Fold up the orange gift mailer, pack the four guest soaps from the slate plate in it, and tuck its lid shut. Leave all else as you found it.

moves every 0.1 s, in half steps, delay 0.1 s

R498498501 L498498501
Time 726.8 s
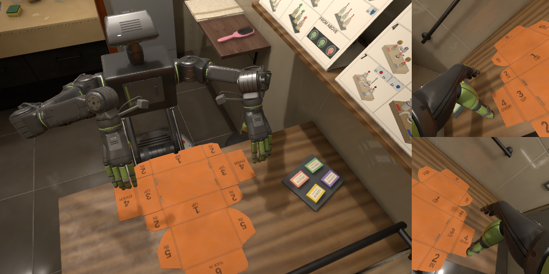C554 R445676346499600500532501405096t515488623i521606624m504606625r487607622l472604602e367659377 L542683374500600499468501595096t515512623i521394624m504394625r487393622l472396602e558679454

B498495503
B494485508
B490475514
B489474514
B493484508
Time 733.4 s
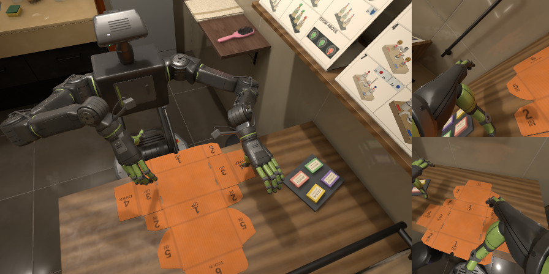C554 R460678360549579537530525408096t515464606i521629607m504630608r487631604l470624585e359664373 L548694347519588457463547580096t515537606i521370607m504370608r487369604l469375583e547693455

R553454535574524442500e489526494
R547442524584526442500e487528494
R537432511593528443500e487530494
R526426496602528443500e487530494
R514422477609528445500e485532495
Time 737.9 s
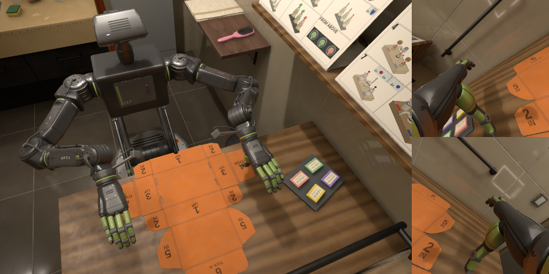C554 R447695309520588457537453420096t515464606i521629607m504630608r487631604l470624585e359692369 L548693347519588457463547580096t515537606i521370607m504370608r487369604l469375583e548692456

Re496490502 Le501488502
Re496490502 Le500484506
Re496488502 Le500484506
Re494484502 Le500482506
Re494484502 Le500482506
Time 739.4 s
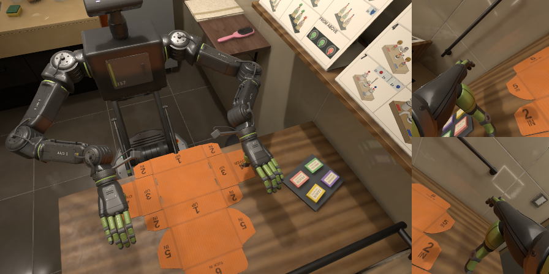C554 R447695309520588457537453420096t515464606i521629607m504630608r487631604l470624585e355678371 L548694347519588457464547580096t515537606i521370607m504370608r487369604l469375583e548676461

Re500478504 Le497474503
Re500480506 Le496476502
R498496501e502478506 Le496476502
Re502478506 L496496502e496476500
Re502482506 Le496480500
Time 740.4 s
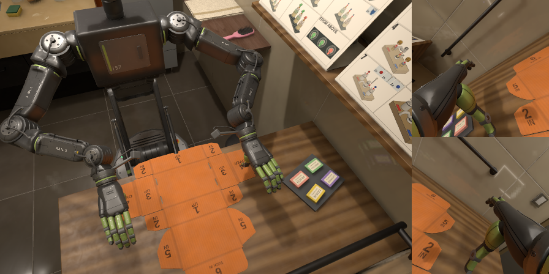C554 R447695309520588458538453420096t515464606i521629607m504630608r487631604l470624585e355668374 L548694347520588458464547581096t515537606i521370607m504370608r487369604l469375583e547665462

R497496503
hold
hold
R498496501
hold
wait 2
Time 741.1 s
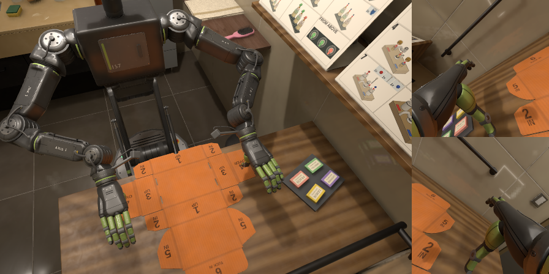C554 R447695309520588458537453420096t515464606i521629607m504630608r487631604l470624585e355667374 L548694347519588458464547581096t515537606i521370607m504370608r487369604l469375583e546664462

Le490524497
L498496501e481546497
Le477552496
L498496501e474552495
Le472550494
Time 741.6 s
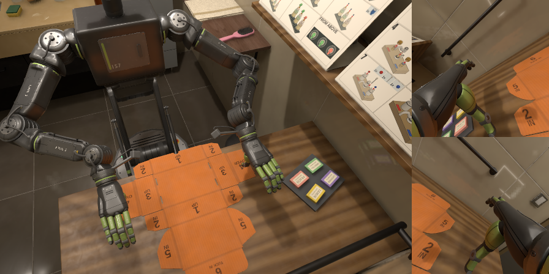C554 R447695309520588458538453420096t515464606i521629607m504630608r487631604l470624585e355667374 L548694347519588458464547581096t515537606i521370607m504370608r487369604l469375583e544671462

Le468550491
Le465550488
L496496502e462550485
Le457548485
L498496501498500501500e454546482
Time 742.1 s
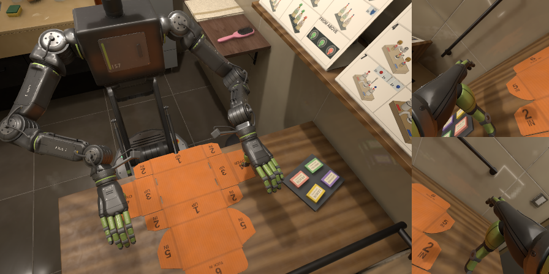C554 R447695309520588458538453420096t515464606i521629607m504630608r487631604l470624585e355667374 L548693347519589458464547581096t515537606i521370607m504370608r487369604l469375583e535685460

L498496501e451544479
Le459532480
hold
hold
hold
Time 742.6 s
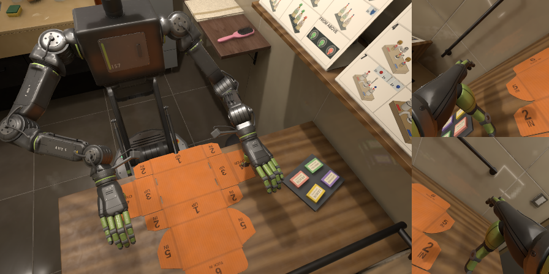C554 R447695309520588458537453420096t515464606i521629607m504630608r487631604l470624585e355667374 L547693347519588457463547581096t515537606i521370607m504370608r487369604l469375583e525694457

Re507518506
Re512542514
Re519556520
Re522558523
Re527554524
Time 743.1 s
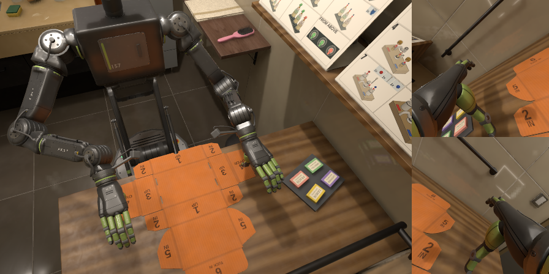C554 R447695309520588458538453420096t515464606i521629607m504630608r487631604l470624585e356675377 L547694347519588457463547580096t515537606i521370607m504370608r487369604l469375583e525694457

Re530554527
Re535554529
R499500503e539552532
Re543548532
Re548544534
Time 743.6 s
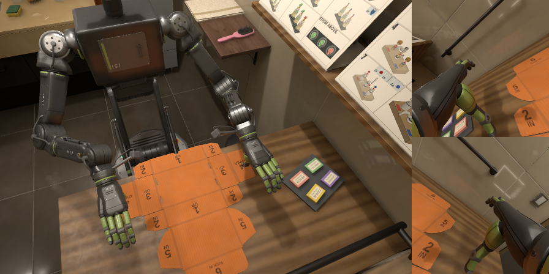C554 R447695309520588458538453420096t515464606i521629607m504630608r487631604l470624585e364689385 L547693347519588457463547580096t515537606i521370607m504370608r487369604l469375583e525694457

R496500502e553540535
Re547530531
hold
R498498501500502500500
L498498501
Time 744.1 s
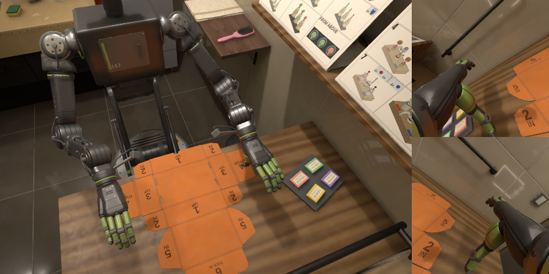C554 R447695309520588457537453420096t515464606i521629607m504630608r487631604l470624585e375698393 L548693347519588457463547580096t515537606i521370607m504370608r487369604l469375583e525694457

hold
R499496503
R500508500t500503503r500495504l501498503 L500508500t500497503r500505504l501504505
R502528495t500506504i500497502m500498501 L501528497t500494505i500504503m500502501
R503544492t500503503i500496504m500495504r500496504l501496505 L502546495t500497503i500505504m500505504l501503503
R502546495t500503503i500496504r500495504l501496504 L501548493t500497503i500505504r500504504l501502503
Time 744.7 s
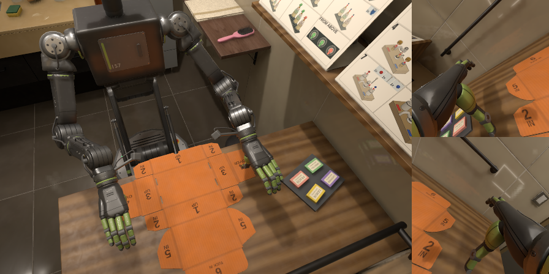C554 R447698309520588457537453420096t515466608i521629607m504630608r487627607l470622587e375699393 L548696347519588457463547580096t515534608i521371607m504370608r487373607l470378587e525695457

R501544497t500509507i500490508m500489509r500495504l501496504 L500544496t500491507i500511509m500511509r500509507l502507507
R499540498t500509507i500495504m500497503l500499501 L497542499499498498500t500491507i500506505m500505505r500504503l501503503
R498540501t500507504i500496502m500498500r500497503l500499500 L498540501t500494504i500503502m500502501r500503502l501503503
R498538501t500496497i500497503m500496503r500496503l500495504 L496538502t500503498i500504503m500504503r500504503l500503503
R497536503t500501501i500490507m500489508r500489507 L498536505t500498502i500510507m500511508r500510507l500509508
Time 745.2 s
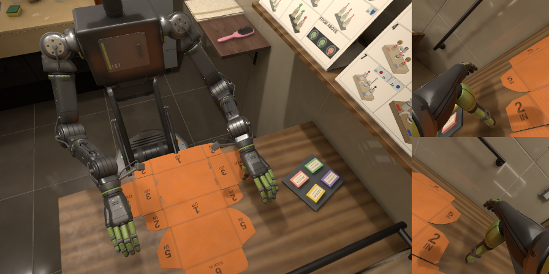C554 R448710307520588458537453420096t515476617i521620615m504622615r487621613l472616593e375702397 L548709345520588457463547580096t515524617i521381616m504379616r487380613l472383592e521699459

R496534506t500506504i500489507r500494504l499494504 L496532506t500493504l500504504
R495532509i500490506m500489507r500492505l499495504 L496532510t500491505i500507504m500508504r500505503l500506504
R494530511t500506503m500495503r500495503 L494528513t500491505i500506503m500506503r500505503l500506504
R494522511t500506503i500496502m500496502r500494503 L494522511t500493504i500503502m500502501
R494512507i500496501 Lt500492502i500508503m500506502
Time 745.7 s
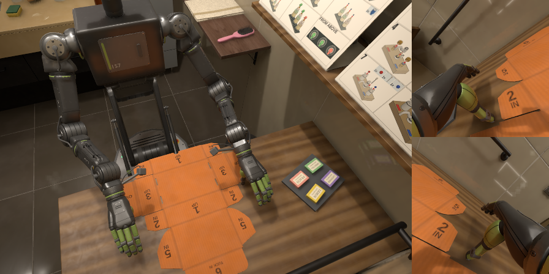C554 R447720309520588457537453420096t515481620i521608623m504608625r488610620l472604602e374705401 L548719347520588458463547580096t515517621i521392623m504391624r487390620l472395601e518702462

Rt501513503i500490503m500494501 Lt500482503i500512503m500507501
R497512499t501524504i500486504m500491502 L499506498500500500500t501499500i500499499m500501500
Rt500500501i500503499m500501500 Lt501503500i500494498m500497500
Rt500495500 Lt501508499
Rt500488498 Lt501509498
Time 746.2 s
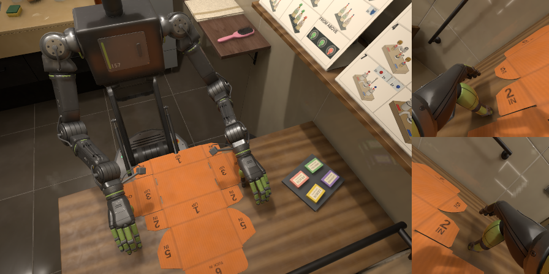C554 R447720310520589458537454420085t515499625i521597627m504601626r488607622l472604602e374705401 L547720348520588457463547580095t515506624i521397625m504395626r487393622l472397603e518702462

Rt500487496 Lt501510497
Rt500486495 Lt501510496
R493508505t500486495 L495504504t501510496
R476508510t499487495 L479504506500502500500
R458508513501502502500t497490496 L461502509503502501500
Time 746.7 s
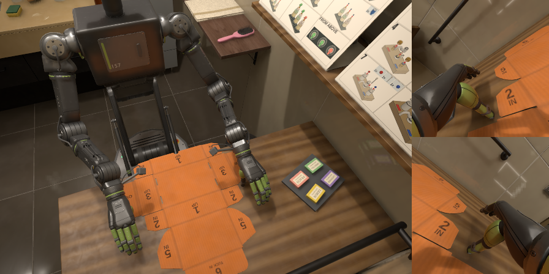C554 R447720309520588458537453420096t515490623i521602625m504606625r488607622l472604602e374705401 L547720348520588457463547580096t515513622i521394624m504394626r487393622l472397603e518702462

R448506515503504501500t498493497 L451502513503502501500t501503499
R446504515503504501500t500495498 L449502512
R446504515t502497499 L451502511502504499500t502501500
R448502515501502502500t501499500 L451502511503504501500t503500500
R450502514501504502500t499500500 L451502511t503500500
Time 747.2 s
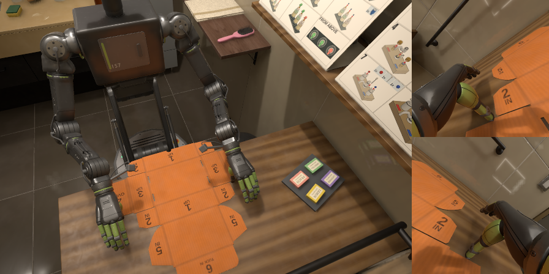C554 R435720313519589459535455418096t517482621i521602625m504606625r488607622l472604602e365707405 L536720350518589459465545582096t513516621i521394624m504394626r487393622l472397603e514706464

R450504514501504502500t497501500 L451502511501502502500t503499500
R450504516503504501500t497502500 L451502511503504501500t503499501
R448502517t496502500 L451502511
R448502515501502502500 L451502511503502501500t503501499
R453500512501502502500t497501500 L453504511t503504498
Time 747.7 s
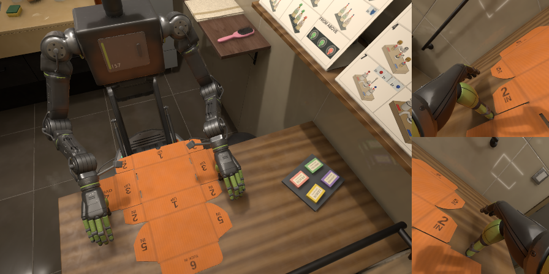C554 R423721317516590460533457416096t516486622i521602625m504606625r488607622l472604602e355708409 L524720353516590460467544584096t514512623i521394624m504394626r487393622l472397603e509709466

R471500509t498501500 L468502506501502502500t503505498
R489502505
Lt504503499
Rt499497499 Lt502502499
Rt499495498 Lt502501499
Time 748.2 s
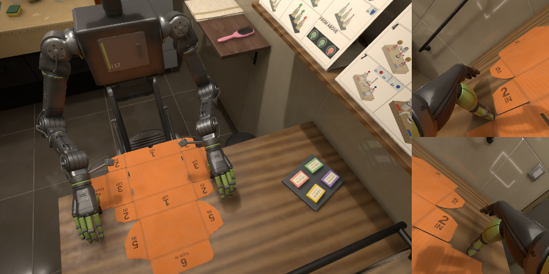C554 R416721318515591461532458415096t515488622i521602625m504606625r488607622l472604602e349708411 L517721354515591461467542585096t516515622i521394624m504394626r487393622l472397603e507710466

Rt499494497 Lt502500500
Lt503500500
R501500502t499496498 Lt499500500
Rt500498499 Lt502500500
Lt500499500
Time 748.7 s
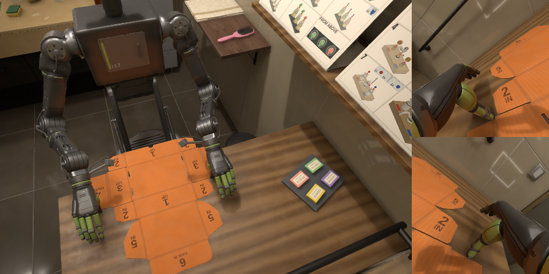C554 R416721318515591461533458415096t514484620i521602625m504606625r488607622l472604602e349708411 L517721354515591461467542585096t516514621i521394624m504394626r487393622l472397603e507710466

Rt501500500 Lt502499500
Lt500499500
R495490498507498495500 L496484502498504494500t502499501
R487474488516492487500 L490454502494512490500t499498501
R480460482522488480500t501501501 L475440512492520486500t499505498i500503501m500503499r500503500l500501500
R480458482526488479500t501503502 L453456532494526485500t499500500
R483460485526490479500 L433476553497530486500t500492503i500503501m500504500r500505500l500502501
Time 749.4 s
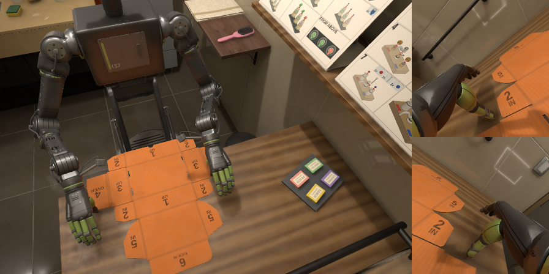C554 R414716316526593474534466412096t515485621i521602625m504606625r488607622l472604602e343701404 L513712355518588456480547586096t515515621i521395625m504396625r488395622l472399604e511709469

R484464487526490479500t500502502 L421484566497530486500t500502499i500504500m500504500r500504500
R487472488525490477500 L415490573497528488500t500501500i500506500m500506500r500504500l499501501
R491480489525490477500 L415492571497528488500t500495501i500502500m500501500r500504500
R495490493527492476500 L414496569497528488500t500483504i500504501m500502500
R498494494527492476500 L410500566497530488500t500491502i500502500m500502500r500502500
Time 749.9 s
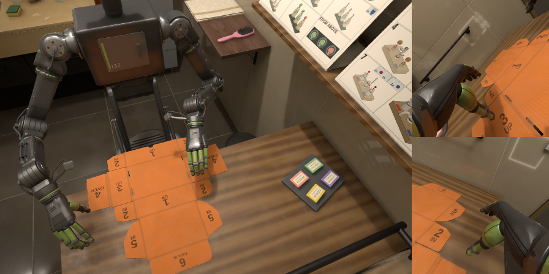C554 R411710313544590497537479409096t515488623i521603625m504606625r488607622l472604602e341695397 L494709371516585450507550586096t515512623i521402625m504401625r488401622l472402606e513710482

R500498496524494475500 L409504563497530486500t500490502i500507501m500504500
R500498496524494475500 L407512559495530487500t500502500i500499500m500501501
R498500496527494476500 L410520556495530487500t500502499i500498500
R501500497527496476500 L415528552493530488500m500499500
R502500499524498475500 L430532541493528488500
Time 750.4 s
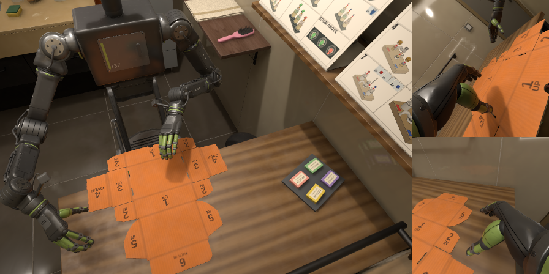C554 R411709312563575522539494408096t515488623i521603625m504606625r488607622l472604602e345692393 L468712387512581443537550578083t515502625i521404626m504403626r488402622l472402606e511711493

R502500499524498475500 L457538526495524489500
R502502499525498477500 L480540515496520491500
R504502500525500477500 L492540507496518491500
R505504502525500477500 L498538505497514493500
R509506505524502475500 L499536503498512494500
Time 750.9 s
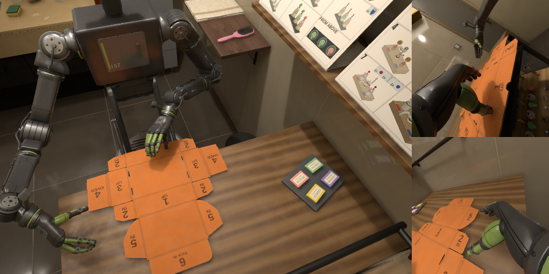C554 R412709312577551538541507409096t515488623i521603625m504606625r488607622l472604602e351691389 L457722393507577437558548566085t515503624i521403626m504403625r488402622l472402606e513709498

R512508508524502475500 L499526503498508496500
R513510512525504477500 L499510503t500501500
R518510512525504477500
R519514516524504475500 Lt501502500
R536510520520504479500
